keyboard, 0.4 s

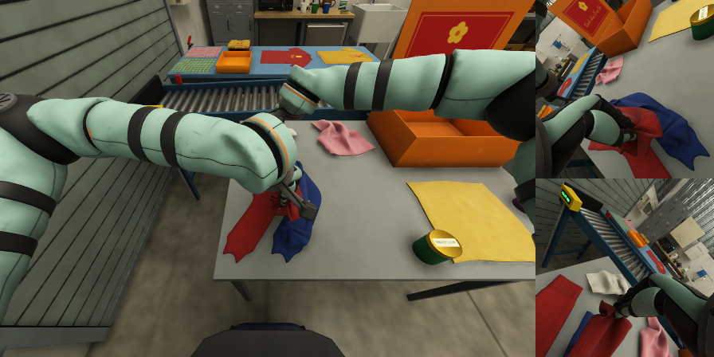R 36 323 449, -1 100 7, -17 -7 98, 0, tips 11 34 106, 19 41 105, 3 43 106. L 39 327 213, -6 99 -9, -53 -11 -84, 0, tips 13 -31 105, 18 -44 106, 3 -43 106. Base. Head 0 36. Camera 474, 0 77 64, 100 0 0

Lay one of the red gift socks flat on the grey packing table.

R> a24 f16 s2 i2 L> a24 f14 s6 k3 j2 thumb 0 -1 0
